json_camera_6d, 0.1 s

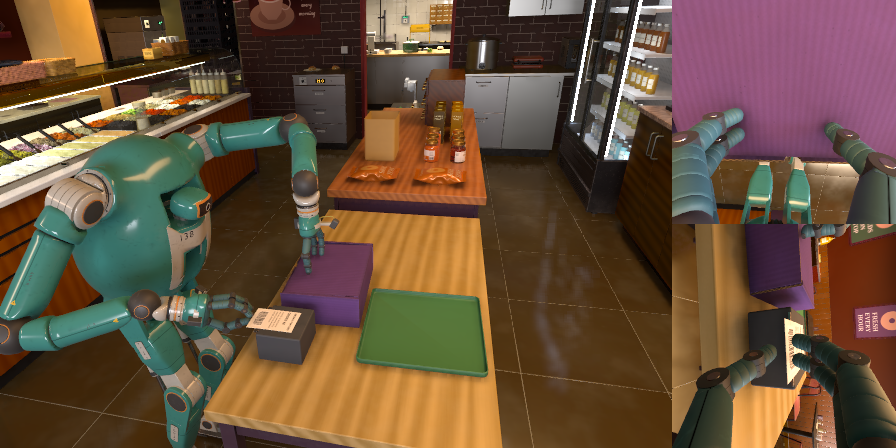R -222 226 1110, 96 16 25, 26 -84 -48, 15, tips 0 -16 145, 12 16 146, -12 16 146. L -65 102 1300, 7 90 44, -22 44 -87, 85, tips 0 52 145, 12 -50 146, -12 -50 146. Base. Camera 751, -4 -90 -43
{"right": {"position": [-0.222, 0.226, 1.110], "rotation": [-0.131, -0.526, 0.840, 0.264, -0.835, -0.482], "gripper": 0.015, "thumb": [0.000, -0.016, 0.145], "index": [0.012, 0.016, 0.146], "middle": [-0.012, 0.016, 0.146]}, "left": {"position": [-0.065, 0.102, 1.300], "rotation": [0.973, 0.033, -0.228, -0.219, 0.441, -0.870], "gripper": 0.085, "thumb": [0.000, 0.052, 0.145], "index": [0.012, -0.050, 0.146], "middle": [-0.012, -0.050, 0.146]}, "base": [0.000, 0.000, 0.000]}

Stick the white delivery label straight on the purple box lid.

{"right": {"position": [-0.207, 0.230, 1.107], "rotation": [-0.130, -0.526, 0.840, 0.265, -0.835, -0.482], "gripper": 0.011, "thumb": [0.000, -0.015, 0.145], "index": [0.012, 0.015, 0.146], "middle": [-0.012, 0.015, 0.146]}, "left": {"position": [-0.065, 0.107, 1.302], "rotation": [0.973, 0.034, -0.227, -0.218, 0.441, -0.871], "gripper": 0.086, "thumb": [0.000, 0.053, 0.146], "index": [0.012, -0.051, 0.147], "middle": [-0.012, -0.049, 0.147]}, "base": [0.000, 0.000, 0.000]}
